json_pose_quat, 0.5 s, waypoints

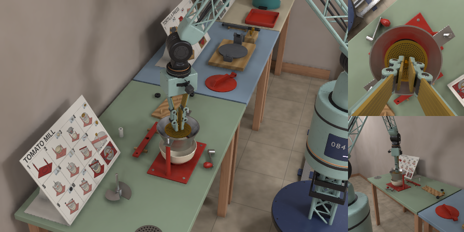R 411 -625 183, 0 0 -100, 72 -70 0, 10. Base. Camera 1757 -106 1270, -75 -30 -59, -37 93 0
{"arm": {"position": [0.411, -0.625, 0.183], "rotation": [0.002, 0.921, 0.390, -0.001], "gripper": 0.010}, "base": [0.000, 0.000, 0.000]}

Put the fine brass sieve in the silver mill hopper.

{"arm": {"position": [0.410, -0.625, 0.166], "rotation": [0.000, 0.921, 0.389, -0.004], "gripper": 0.000}}
